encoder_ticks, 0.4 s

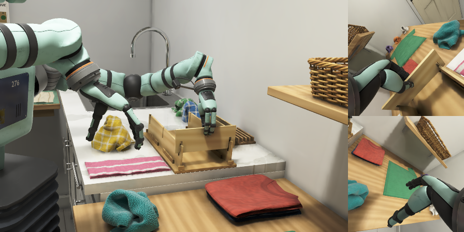R joints 108 76 -75 126 -131 95 -131, 463 -167 203, 0 0 -100, 100 0 0, 81, tips 13 -10 103, 18 89 104, 3 90 105. L joints 62 53 -26 82 115 -94 -1, 590 221 115, 4 -4 -100, -50 86 -5, 0, tips 14 -33 104, 18 -45 105, 6 -45 105. Torso joints 240. Base. Camera 721 -806 443, -21 94 -27, 97 23 3
3271,2912,1189,3483,560,3129,553,81,13,-10,103,18,89,104,3,90,105,2759,2648,1748,2978,3356,983,2038,0,14,-33,104,18,-45,105,6,-45,105,240,0,0,2048

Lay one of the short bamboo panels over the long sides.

3271,2912,1190,3483,560,3129,553,81,13,-10,103,18,89,104,3,90,105,2754,2647,1748,2980,3352,987,2037,0,20,-65,85,16,-24,93,4,-31,98,240,0,0,2048
